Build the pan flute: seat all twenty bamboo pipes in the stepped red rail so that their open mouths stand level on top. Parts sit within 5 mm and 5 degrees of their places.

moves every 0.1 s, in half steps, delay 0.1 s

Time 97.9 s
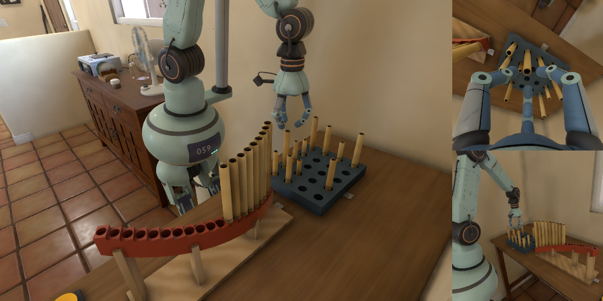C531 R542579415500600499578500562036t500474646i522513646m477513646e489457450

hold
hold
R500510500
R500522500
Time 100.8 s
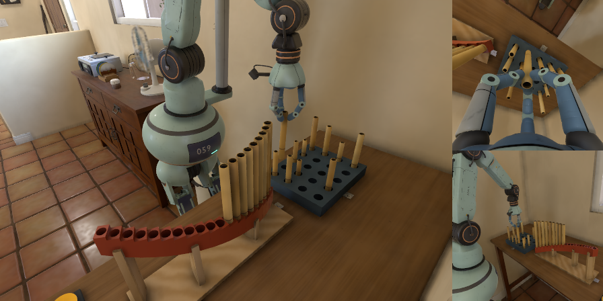C531 R538572416501600499578500562011t500486645i511506645m488507645e482454454

R418458472502500502500
R421462450
R426468432i481492489m519488487
R427470422
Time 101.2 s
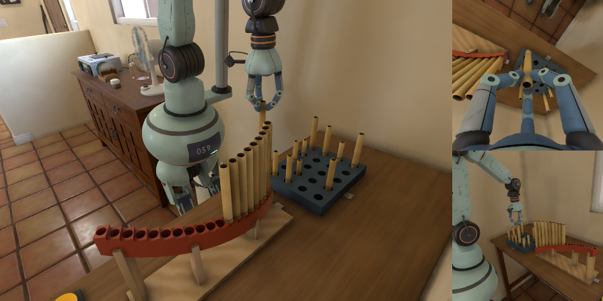C531 R521562410501600500578500562011t500486645i511506645m488507645e471452462

R432472415
R437474411
R439478405
R443480402
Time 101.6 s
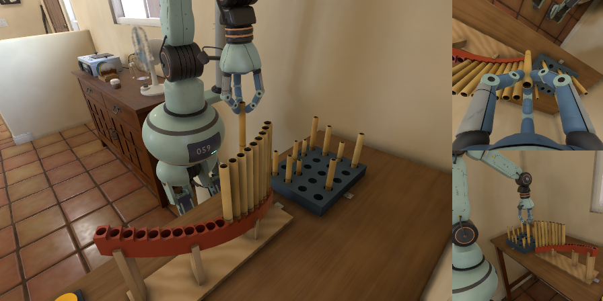C531 R506556392500600500578499562011t500486645i511506645m488507645e471452460

R448482400
R450482400
R450484397
R454484397
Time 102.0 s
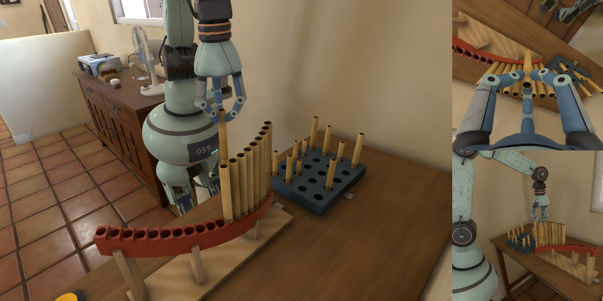C531 R493551369500600500578500562011t500486645i511506645m488507645e474456444

R460486398
R468488400498502500500
R483492410i481493489
R501496426
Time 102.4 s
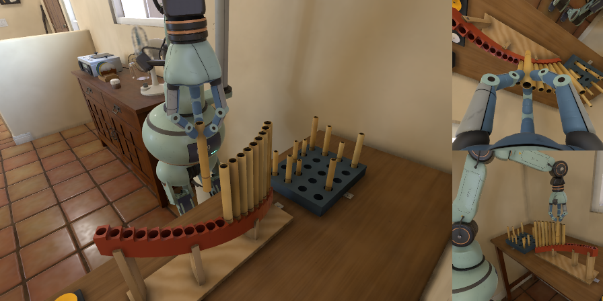C531 R485548347500600500579500562011t500486645i511506645m488507645e474463428

R521506448
R529514467
R522518482
R511518493
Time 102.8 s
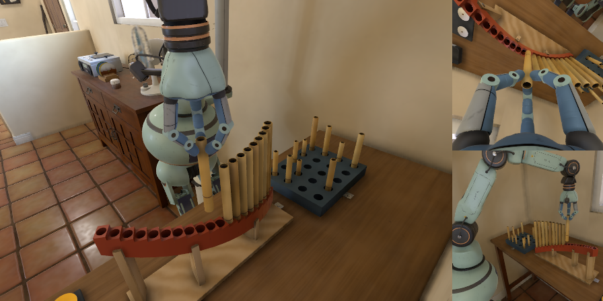C531 R490549337500600500579500562011t500486645i511507645m488507645e476468420

R504514498
R502506502
hold
R500500500
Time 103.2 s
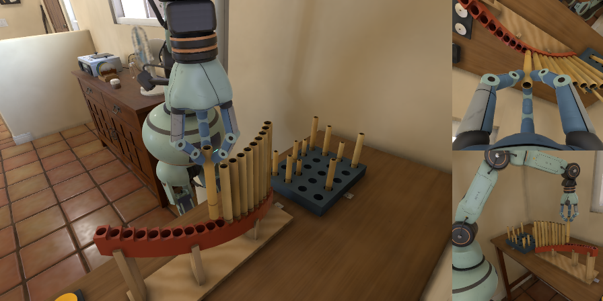C531 R490552336500600500579500562011t500486645i511507645m488507645e476468420

hold
hold
R504504502
R509510507
R509510507498500498500
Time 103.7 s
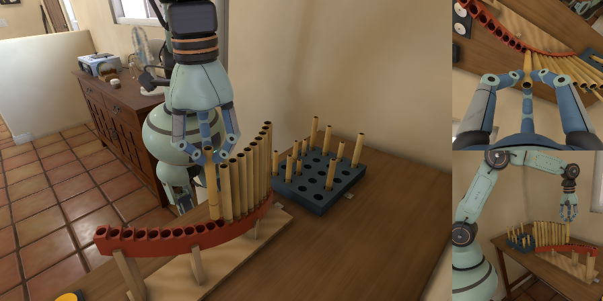C531 R491553337500600500579500562011t500486645i511507645m488507645e477468420

R508508505
R504512502t500513493i481493489m520488486
R502518500
R500520500
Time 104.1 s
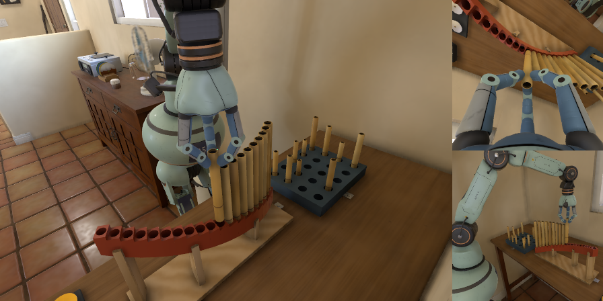C531 R492555338501600499579500562011t500486645i511507645m488507645e477468420

R498518500
R500512500
R500504500
hold
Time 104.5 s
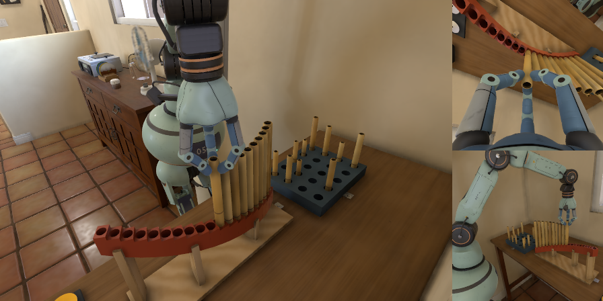C531 R492558338501600499579500562011t500486645i511507645m488507645e477468419

hold
R498508502
R498516502498500500500
R500524502
R500526502
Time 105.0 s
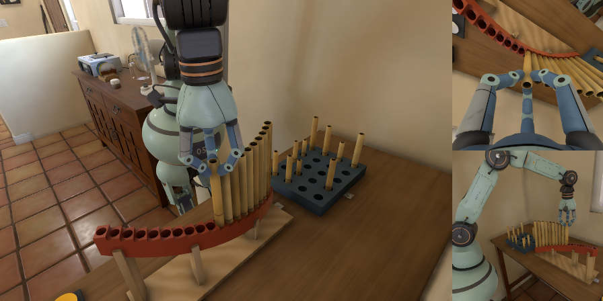C531 R492560338501600498579500562011t500486645i511507645m488507645e477468419

R500526502
R500520500
R500512500
hold
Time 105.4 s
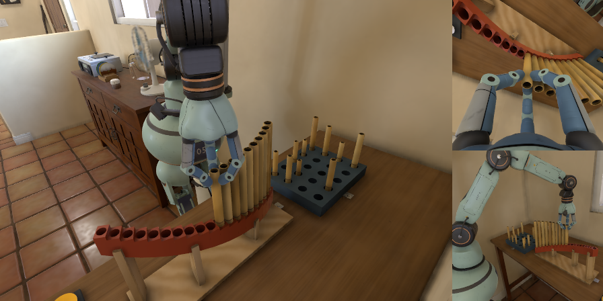C531 R492565338501600498579500562011t500486645i511507645m488507645e477469418

hold
Rt500507497i490496495m511494494
R500500500t500500499i499500500m501500500
Rt500498500i502501500m498501500
R500496500t500496500i503502500m497502500
R500484500t500491500i508505500m493504500
R500472500t500491501i509505501m492505501
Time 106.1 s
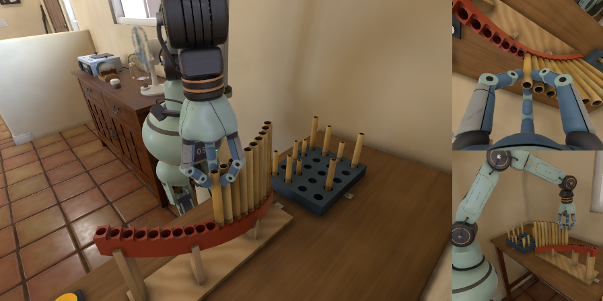C531 R492565338501600498579500562018t500482645i513508645m485508646e477469419

R504460504t500494501m494504501
R511452513
R527458533500498500500
R541470552
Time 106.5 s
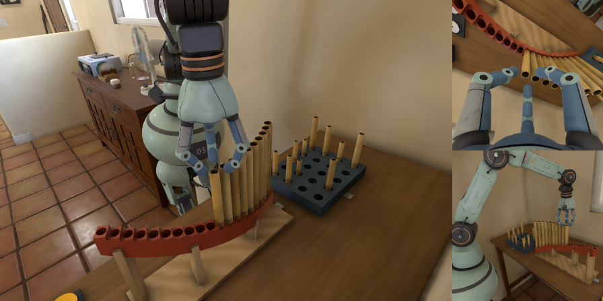C531 R493557339501600498579501562034t500475646i521513646m478512646e477467422

R555482570500498500500
R564492581
R568496587502496500500
R568500587
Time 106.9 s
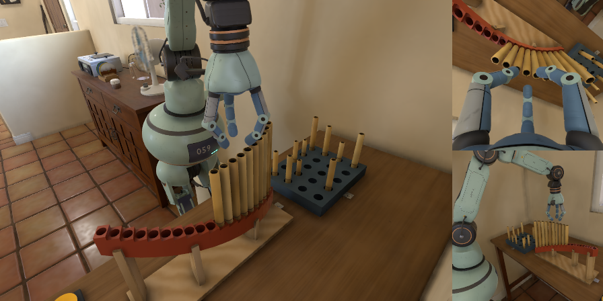C531 R506552356501600497578501563034t500475646i522513646m478513646e479459436

R568502585502496500500
R568502587502496500500
R568504585502496498500
R568506583502494498500
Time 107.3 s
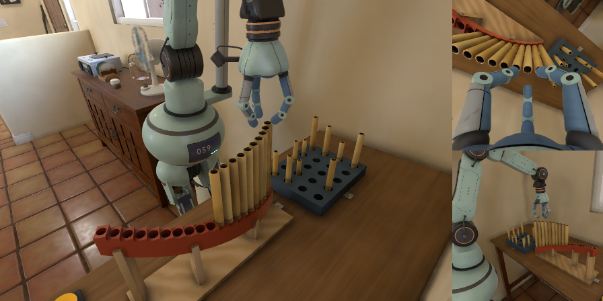C531 R519553373500600498576501565034t500475646i522513646m478513646e480457444

R566510585502494500500
R566516587502496500500
R566524583502496500500
R566530583502496498500
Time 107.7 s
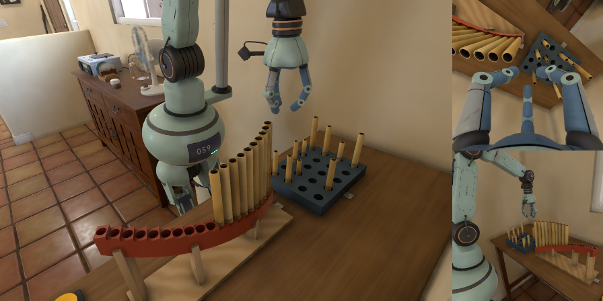C531 R536556394500600498573501568034t500475646i522513646m478513646e482455451

R564532583502496498500
R564532585502496500500
R564534581502496500500
R562536581502496498500
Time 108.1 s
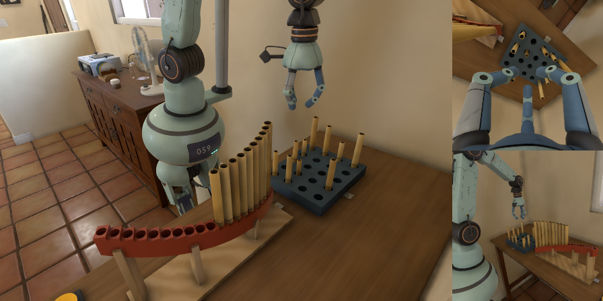C531 R550562412500600499571501570034t500475646i522513646m478513646e487456452

R562536581502496498500
R562538581502496500500
R557540572
R550540563502498498500
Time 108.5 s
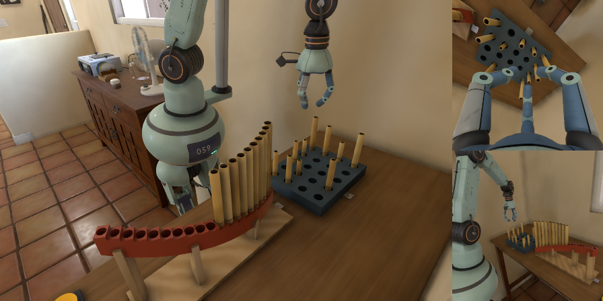C531 R563571430499600499569501572034t500475646i522513646m478513646e497459454

R537538548
R525538533
R513530515
R504520504500498500500
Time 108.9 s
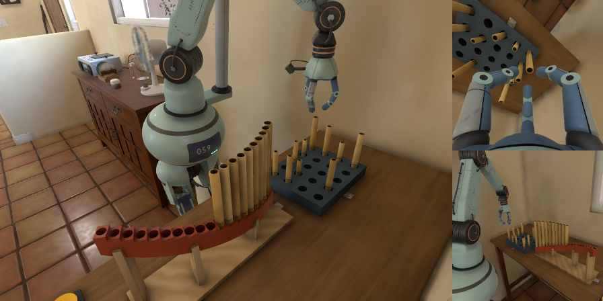C531 R570578439500600500569500573034t500475646i522513646m478513646e503462454

hold
R500502500
R500500500
hold
R500502500
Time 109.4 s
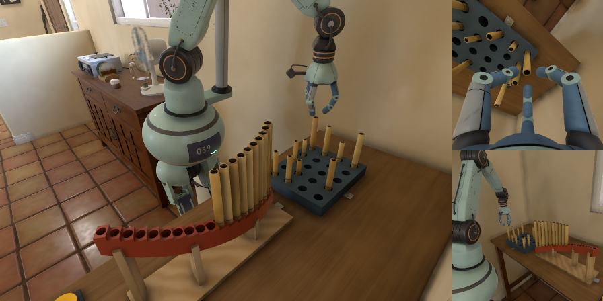C531 R571581440500600500568500573034t500475646i522513646m478513646e505463454

R500510500
R502522498
R502534498
R502540500
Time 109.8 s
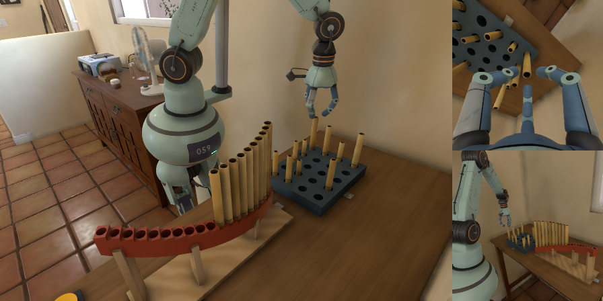C531 R571585439500600500568500573034t500475646i522513646m478513646e508465453

R500532500
R500522500
R500510500
hold
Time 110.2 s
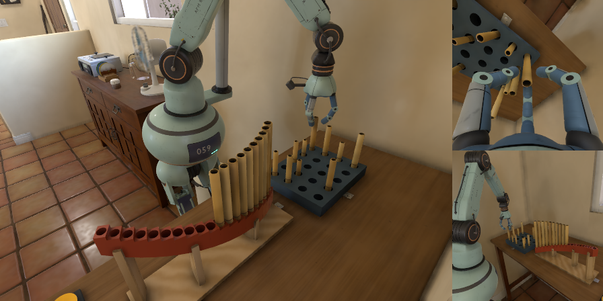C531 R571590439500600500568500573034t500475646i522513646m478513646e511467452

hold
Rt500506500i496497500m505497500
Rt500512500i491494500m510494500
Rm510494500
Rt500502499i497499499m503498498
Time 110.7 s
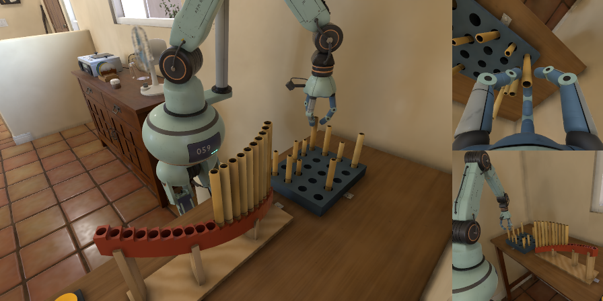C531 R571590439500600500568500573017t500484647i515509646m485508647e511467452

Rt500507497i490495496m510494495
Rt500513494i483491491m517490490
R500498500t500517492i480488488m520488488
R500488500m519490488
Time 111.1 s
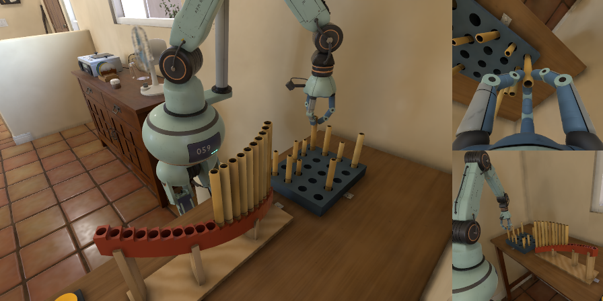C531 R571590439500600500568500573011t500487646i513508645m489506645e511467452

R500470500i481488487
R500442500
R496418498
R484408494500502500500
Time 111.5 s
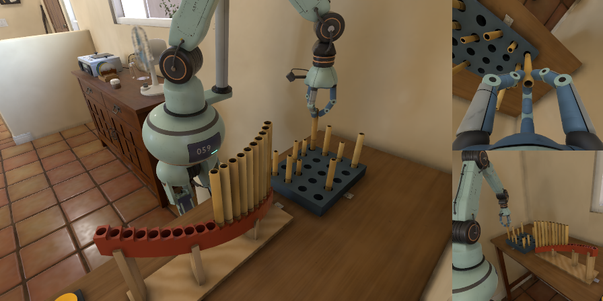C531 R571581439500600500568500573010t500487645i513507645m489505645e507464454

R471408487
R458424476500502500500
R447442463500504500500
R435460449
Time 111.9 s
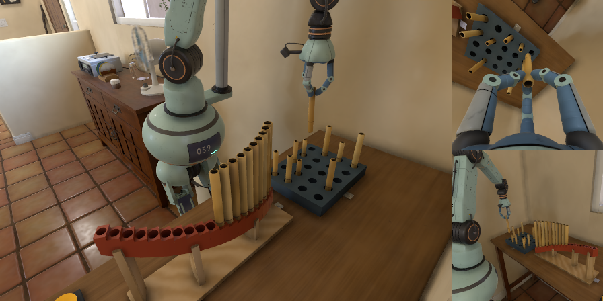C531 R562562434501600500570500572010t500487645i513507645m489505645e489456457

R424470436500504502500m519492488
R417478429500506502500
R417484429
R417488427500504502500
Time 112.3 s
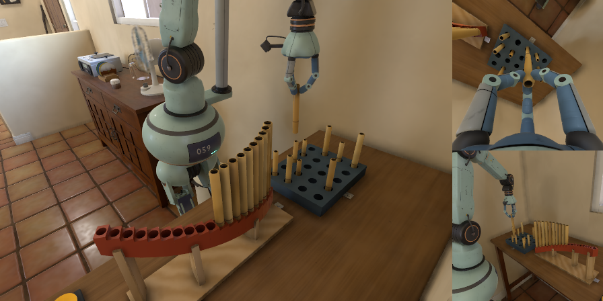C531 R544556419501600500572499569010t500487645i513507645m489506645e478453458

R419490428500506502500
R419490426500506502500
R417490423500506502500
R419490424498506502500
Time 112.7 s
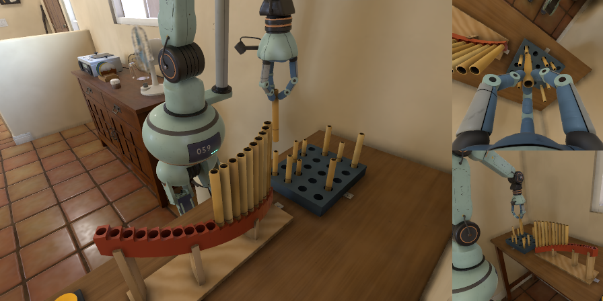C531 R526554403501600501575499566010t500487645i513507645m489506645e473452459

R421490424498506502500
R422490420498506502500
R424492414498506502500
R430492413500506502500
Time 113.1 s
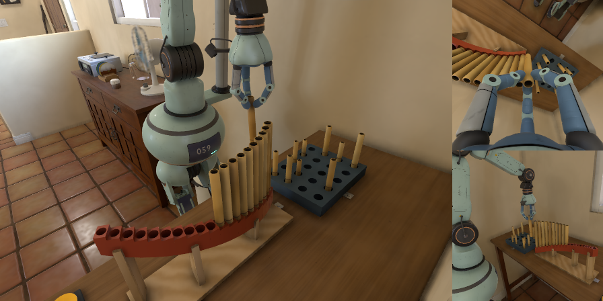C531 R511552388501600500577499563010t500487645i513507645m489506645e473452458

R432492413500504502500
R435492411498504502500
R435492409498506502500
R435492405
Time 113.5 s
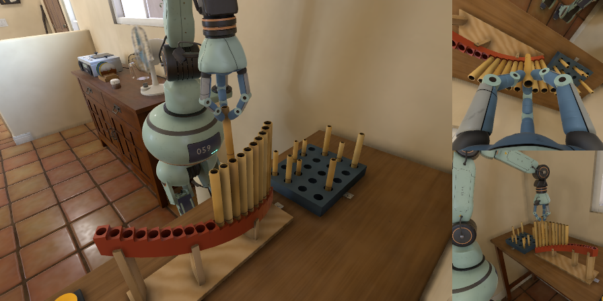C531 R495549367500600501580499560010t500487645i513507645m489506645e474455445

R437492403500504500500
R445494406500504500500i480489487m519492489
R453494407498504502500
R472496419
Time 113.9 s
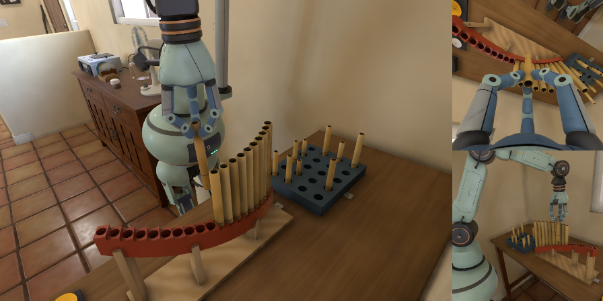C531 R483548347500600501582499558010t500487645i513507645m489506645e473462429

R493500431
R515508447
R526516462
R522520478
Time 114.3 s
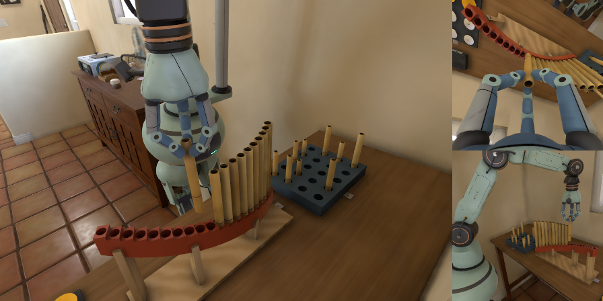C531 R484549334500600501582500557010t500487645i513508645m489506645e474469418

R513518491
R506512501
R502506502
R500502500
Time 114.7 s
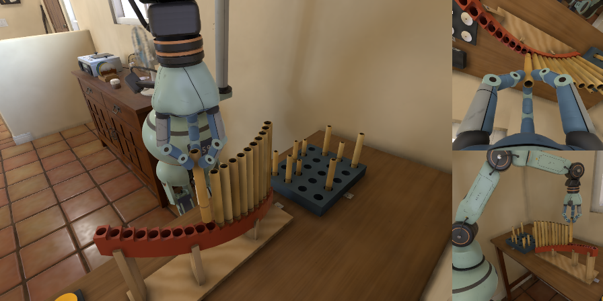C531 R486552333500600500582500557010t500487645i513508645m489506645e475470417

hold
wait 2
R504504502m520493488
R508508503502500502500
R508508503
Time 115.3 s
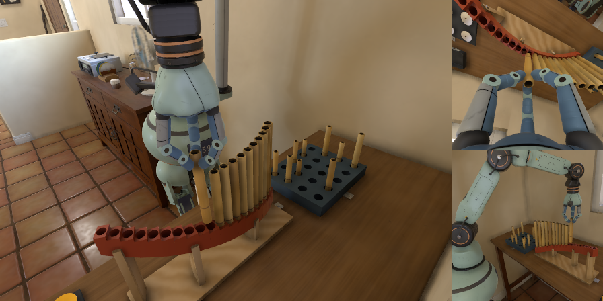C531 R486553334500600500582500557010t500488645i513508645m489507645e475470417

R506508503
R502512502
R500518500
R500520500
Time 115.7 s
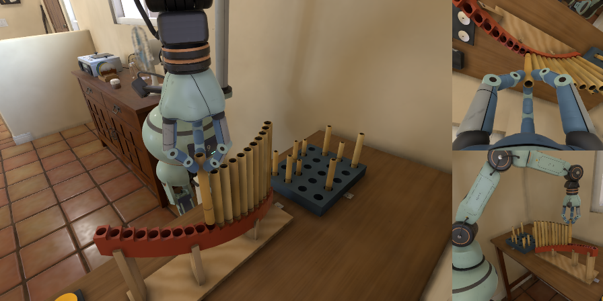C531 R487555334499600501582501557010t500488645i513508645m489507645e476470417

R500520500
R500512500
hold
hold
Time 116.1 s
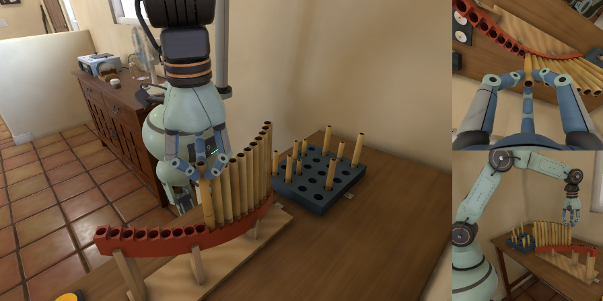C531 R487558334499600501582500557010t500488645i513508645m489507645e476471416

R502506500500500502500
R502516498
R502524498502500502500
R502528500
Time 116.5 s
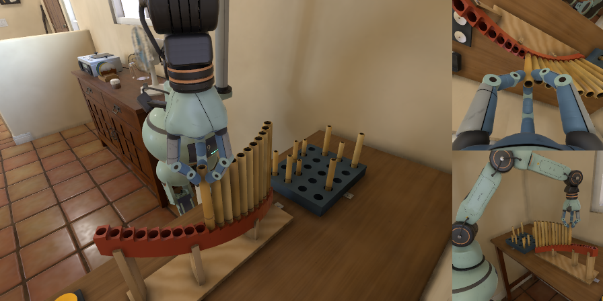C531 R488561334498600501582501557010t500488645i513508645m489507645e476471415

R502526500
R500520500
R500510500
R500504500
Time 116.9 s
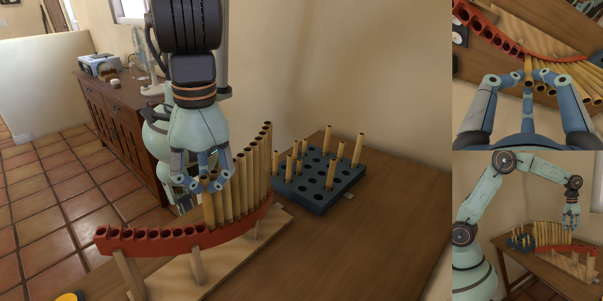C531 R488565334497600502582501557010t500488645i513508645m489507645e477473413

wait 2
R500502500t500507496i489494494m510496495
Rt500499500i499500500m501500500
R500500500t500498500i502501500m498501500
R500496500t500496500i503502500m497502500
R500484500t500490500i508504500m491505500
R502470500t500490501i509505501m490505501
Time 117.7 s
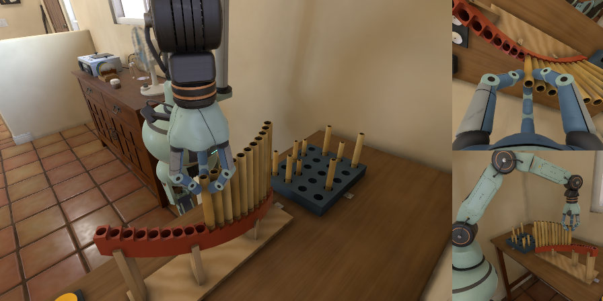C531 R488565334497600502582501557017t500484645i516509646m487508645e477473414

R508458503i505503501m493504501
R517454510
R538458524
R559470536500502500500t500499500
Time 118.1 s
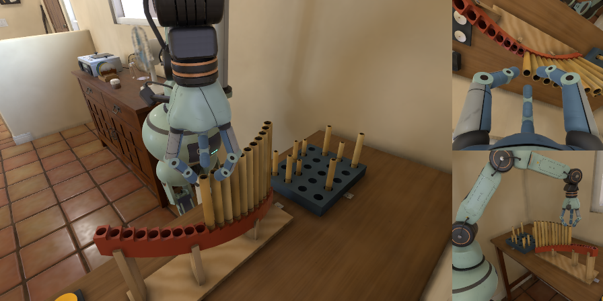C531 R491556335497600501582501557034t500475646i522513647m479512646e478470418

R578484548m499500500
R589494555
R595500560
R594504562500502498500
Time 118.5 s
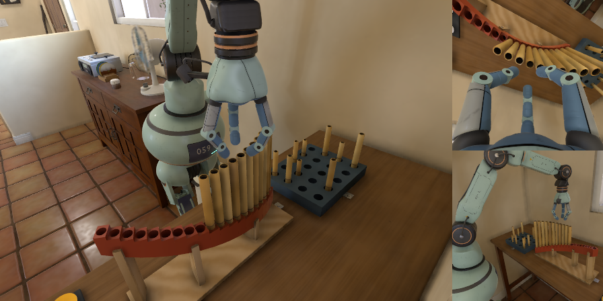C531 R505553345497600501582502557034t500475646i522513647m478513646e482467423

R592508562
R594510562500502498500
R592516562
R590522563500502498500
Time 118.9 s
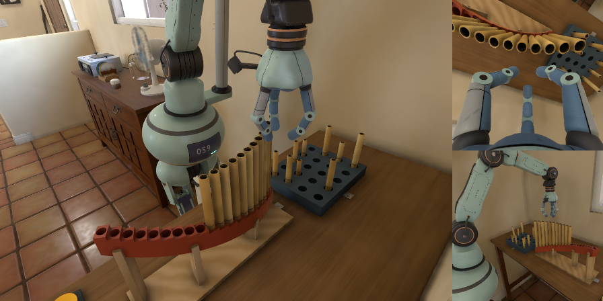C531 R526554358498600501583501555035t500474646i522513647m478513646e488465430

R588526565
R588526565500502498500
R586528565500502498500
R586528565
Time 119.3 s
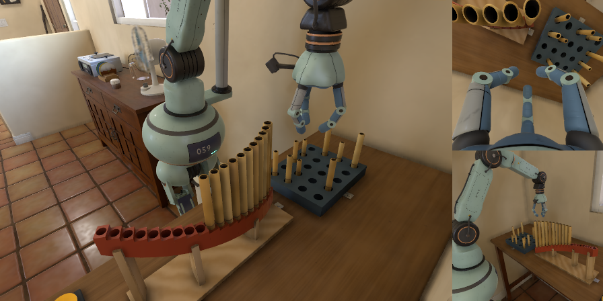C531 R548560374498600501584501554035t500474646i522513647m478513646e496466434

R586528565500502498500
R586528565
R586528563500502498500
R586528565
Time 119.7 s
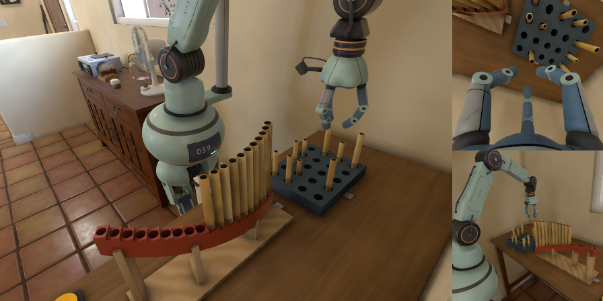C531 R564565386499600500585501553035t500474646i522513647m478513646e503468436

R586530565
R584532563498502496500
R579534558
R569534551
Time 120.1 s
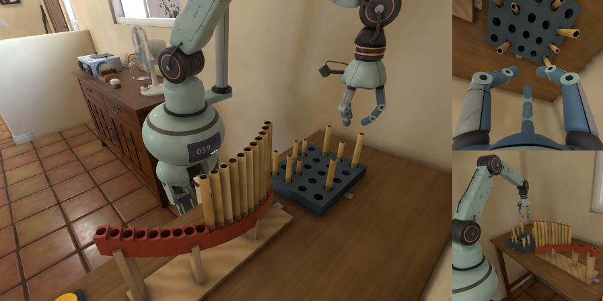C531 R585573402500600500586500552035t500474646i522513647m478513646e517475440

R550536539
R534536525
R519530514
R508520505
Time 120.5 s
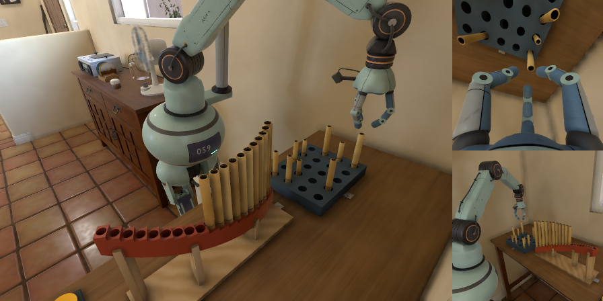C531 R595581410500600500586500552035t500474646i522513647m478513646e523481441

R500510500
R498504500
hold
hold
